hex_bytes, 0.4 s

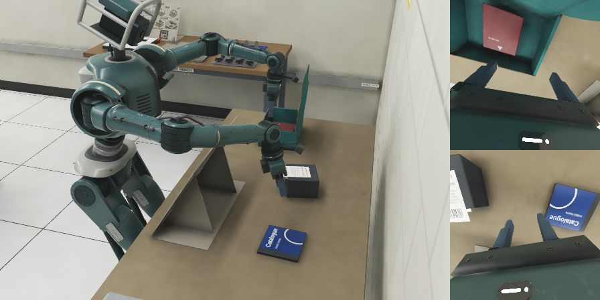R 191 837 1350, 26 97 3, 10 0 -99, 50. L 209 795 1908, -1 100 1, -20 0 -98, 110. Base. Camera 1757, 1 46 89, 100 -1 0

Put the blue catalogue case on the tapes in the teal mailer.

8008008008008008008C98008008008008008000007C44AD874
